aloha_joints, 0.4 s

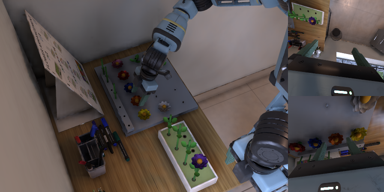R joints 62 54 -76 88 55 -56 41, 515 -366 72, 34 0 -94, 0 100 0, 64. L joints 119 35 -90 83 -75 103 -130, 500 208 467, 0 0 -100, 0 100 0, 110. Torso joints 508. Base. Camera 812 362 1178, -24 -53 -81, -91 41 -1
[2.085, 0.607, -1.567, 1.447, -1.311, 1.799, -2.269, 1.00, 1.080, 0.947, -1.325, 1.533, 0.958, -0.979, 0.708, 0.58, 0.508, 0.000, 0.000, 0.000]

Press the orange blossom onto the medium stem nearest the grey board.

[2.085, 0.607, -1.566, 1.448, -1.311, 1.799, -2.268, 1.00, 1.048, 0.888, -1.330, 1.428, 0.945, -0.920, 0.678, 0.58, 0.508, 0.000, 0.000, 0.000]
